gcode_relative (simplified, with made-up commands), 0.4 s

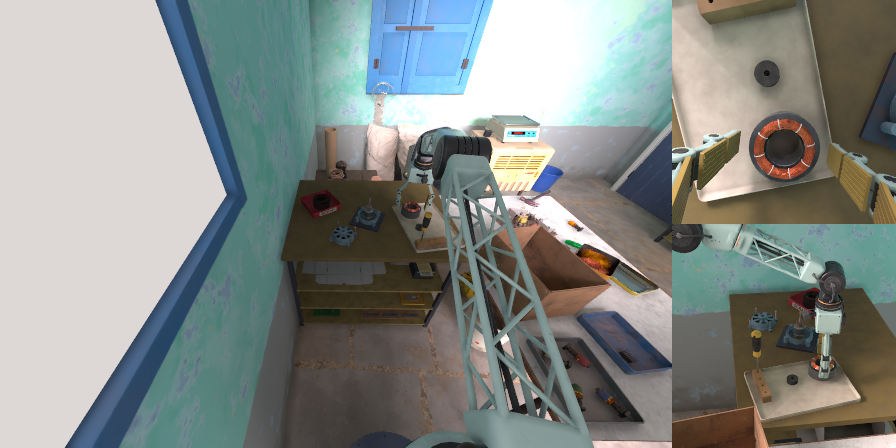R 1101 -192 68, 0 0 -100, 18 98 0, 130. Base. Camera 64 211 837, 75 1 -66, 1 -100 0

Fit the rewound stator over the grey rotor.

G91 G1 X-0.1 Y0.4 Z-17.1
